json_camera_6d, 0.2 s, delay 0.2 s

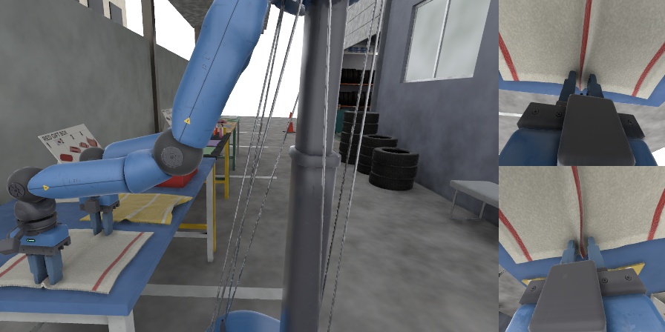R -451 198 820, -3 97 26, -100 -4 4, 24. L -462 254 610, -3 97 26, 100 4 -4, 25. Base. Camera 1232, 3 -97 -26
{"right": {"position": [-0.451, 0.198, 0.820], "rotation": [-0.050, 0.254, -0.966, -0.998, -0.044, 0.041], "gripper": 0.024}, "left": {"position": [-0.462, 0.254, 0.610], "rotation": [0.054, -0.255, 0.965, 0.998, 0.044, -0.044], "gripper": 0.025}, "base": [0.000, 0.000, 0.000]}

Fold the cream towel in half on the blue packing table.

{"right": {"position": [-0.452, 0.200, 0.820], "rotation": [-0.050, 0.255, -0.966, -0.998, -0.042, 0.041], "gripper": 0.020}, "left": {"position": [-0.461, 0.257, 0.611], "rotation": [0.054, -0.253, 0.966, 0.998, 0.042, -0.045], "gripper": 0.021}, "base": [0.000, 0.000, 0.000]}
